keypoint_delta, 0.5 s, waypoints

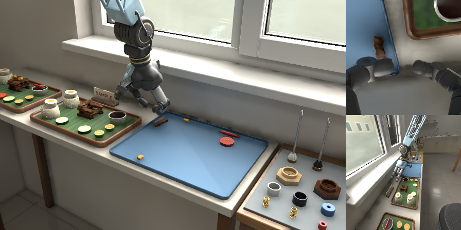R -64 488 1004, 13 96 25, -73 -7 67, 27, tips 0 -26 158, 30 124 157, 0 24 160, -30 123 158. Camera 1336, 1 45 89, 100 -2 0

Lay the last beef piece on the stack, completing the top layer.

R516512496509498498503498506t500500500i500500500m500500500r500502499
